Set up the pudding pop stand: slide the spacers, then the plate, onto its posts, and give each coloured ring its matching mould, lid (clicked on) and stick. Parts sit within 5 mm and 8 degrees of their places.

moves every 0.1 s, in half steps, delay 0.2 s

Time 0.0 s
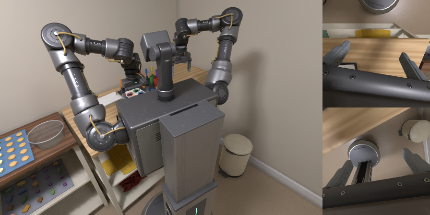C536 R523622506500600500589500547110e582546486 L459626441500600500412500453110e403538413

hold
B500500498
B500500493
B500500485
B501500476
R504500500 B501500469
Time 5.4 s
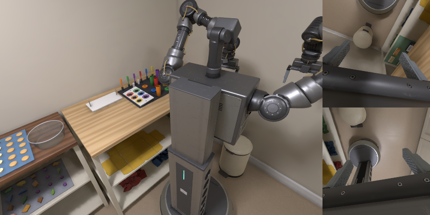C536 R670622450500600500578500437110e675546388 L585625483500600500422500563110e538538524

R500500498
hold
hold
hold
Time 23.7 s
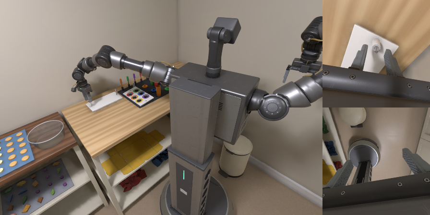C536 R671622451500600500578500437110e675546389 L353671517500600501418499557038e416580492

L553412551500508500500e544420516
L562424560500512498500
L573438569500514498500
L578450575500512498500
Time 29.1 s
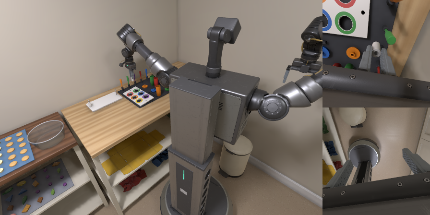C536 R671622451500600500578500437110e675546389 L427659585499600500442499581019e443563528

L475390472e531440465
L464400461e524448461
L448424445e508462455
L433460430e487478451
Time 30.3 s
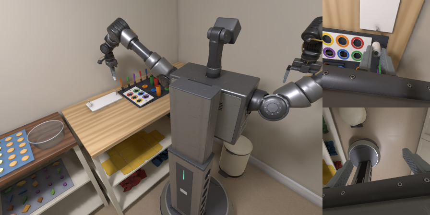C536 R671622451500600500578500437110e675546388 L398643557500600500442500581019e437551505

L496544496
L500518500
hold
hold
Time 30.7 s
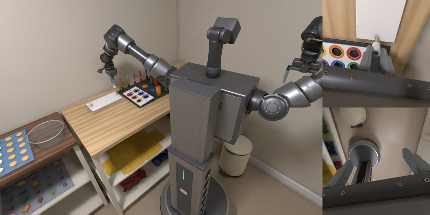C536 R671622451500600500578500437110e675546388 L395658553500600500442500581019e431559505

hold
L500506500
L500510500498500502500
L500514500
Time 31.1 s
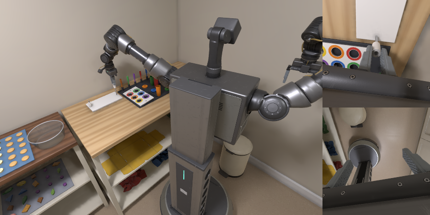C536 R671622451500600500578500437110e675546388 L395658553500600500442500581019e431559505

L500516500
L500516500
L500516500
L500510500
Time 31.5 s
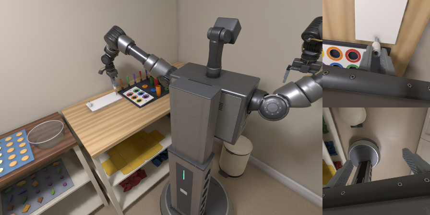C536 R671622451500600500578500437110e675546388 L395661553499600499442500581019e430560506

hold
hold
L500518500
L500536500
L500552500
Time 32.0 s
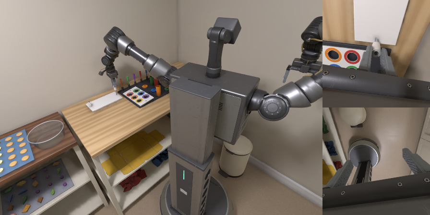C536 R671622451500600500578500437110e675546388 L395663553499600500442500581019e429562506

L500554500
L500546500
L500532500
L500516500
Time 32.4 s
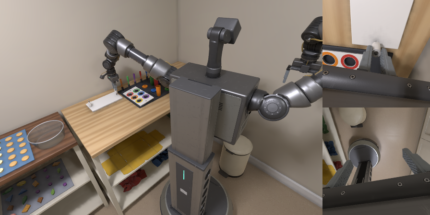C536 R671622451500600500578500437110e675546388 L395672554499600499442500581019e427567508

hold
hold
hold
L500502500500500500519
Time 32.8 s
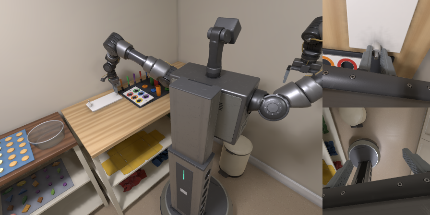C536 R671622451500600500578500437110e675546388 L395676554499600500442500581019e426570508

hold
hold
L500502500
L500496500
L502480500
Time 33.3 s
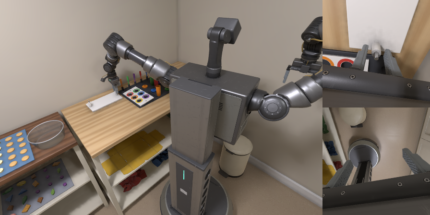C536 R671622451500600500578500437110e675546388 L395676554499600500442500581038e426570508

L502460498500502500512
L510434497500506500500
L518422496500510500500
L526436495502522500500
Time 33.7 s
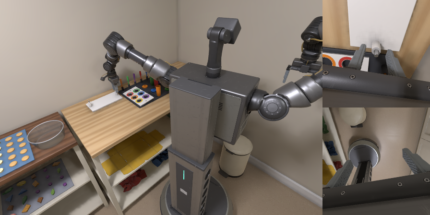C536 R671622451500600500578500437110e675546388 L395673554499600500442500582050e427567508

L532466495502534500500
L538492494502540498500
L540508494502542498500
L542514494504542498500
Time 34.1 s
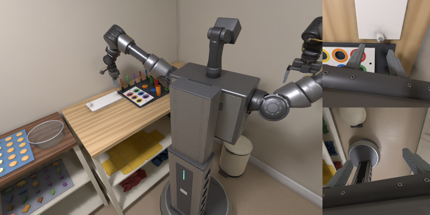C536 R671622451500600500578500437110e675546388 L400661553499600501454499589050e431558504

L543514492504542500500
L543514492504542500500
L545514491502542500500e510486501
L545516491502540500500e510488503
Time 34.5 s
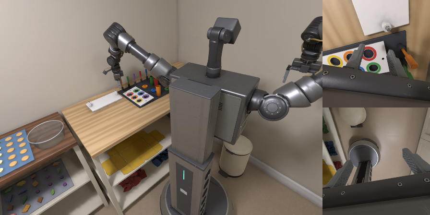C536 R671622451500600500578500437110e675546388 L408663551500600503481497598050e432555502

L544516494502540498500
L544514494504542498500
L543514492504542500500
L543514492504542500500
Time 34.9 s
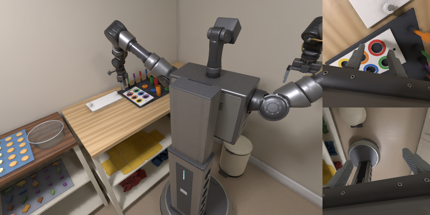C536 R671622451500600500578500437110e675546388 L417666550501600504510496599050e434553502

L543514492502542500500
L544514494502540498500
L545516491502542498500
L541516492504542500500
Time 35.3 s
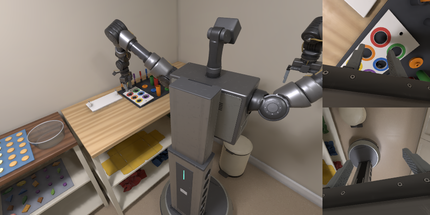C536 R671622451500600500578500437110e675546388 L425669548503600506538493592050e435552502

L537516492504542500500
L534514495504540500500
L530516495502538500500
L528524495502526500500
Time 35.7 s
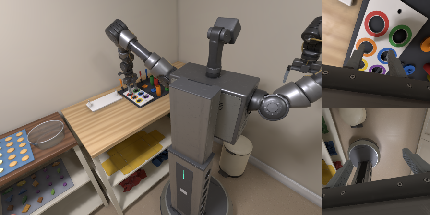C536 R671622451500600500578500437110e675546388 L433672547505600507562491578050e435552503

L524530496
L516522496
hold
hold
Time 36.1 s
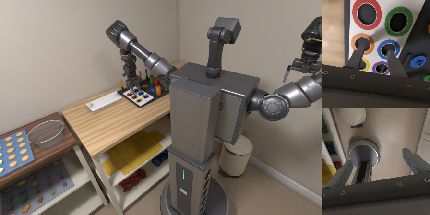C536 R671622451500600500578500437110e675546388 L439677545507600507576490565050e435554506

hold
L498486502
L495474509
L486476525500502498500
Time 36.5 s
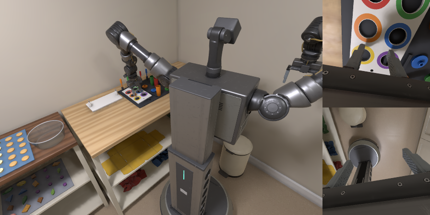C536 R671622451500600500578500437110e675546388 L440678545507600507576490565050e434555506

L482492538500504498500
L484512536
L488524523
L495520509
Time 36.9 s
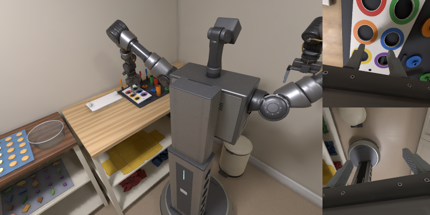C536 R671622451500600500578500437110e675546388 L438674549508599507576490564050e435554506

L498508502
hold
hold
hold
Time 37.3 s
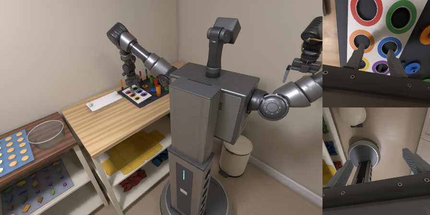C536 R671622451500600500578500437110e675546388 L436678553508599506577490563050e434557509

L498510504
L497518506
L496522504
L498522502502502500500
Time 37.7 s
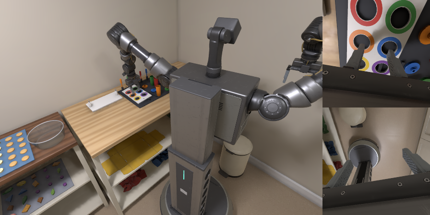C536 R671622451500600500578500437110e675546388 L436678553508599507577490563050e434557510

L500518500
L500512500
L500506500
hold
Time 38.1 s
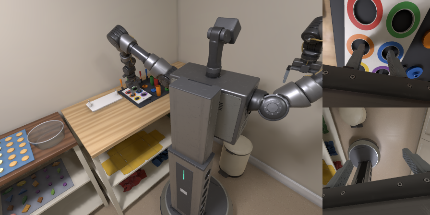C536 R671622451500600500578500437110e675546388 L436682553508599507577489563050e433561511

hold
L500500500500500500470
hold
hold
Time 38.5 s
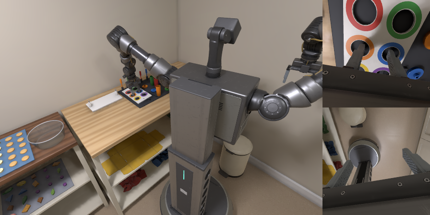C536 R671622451500600500578500437110e675546388 L436683554508599507577489563050e432561512

hold
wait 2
L500496498
L500480498500500500490
L500458500
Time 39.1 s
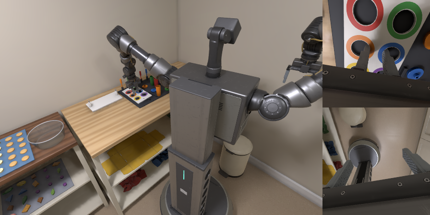C536 R671622451500600500578500437110e675546388 L436683554508599507577489563027e432562512

L500422500
L502396498
L498378496
L496376496498498500500
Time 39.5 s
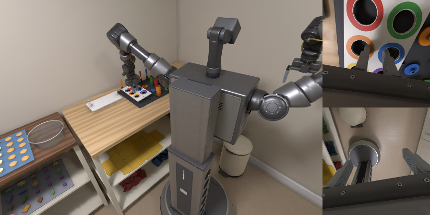C536 R671622451500600500578500437110e675546388 L436676554508599507577489563027e435556508

L491382495498492498500
L487396491498484500500
L481422488498474500500
L476450484498466500500e496490458
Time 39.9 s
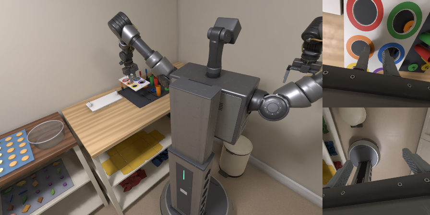C536 R671622451500600500578500437110e675546388 L435655553508599507577490563027e443542498

L474480483498462498500e470514463
L470502479498462500500e461526468
L468516477496460500500e468524479
L468518477496460500500
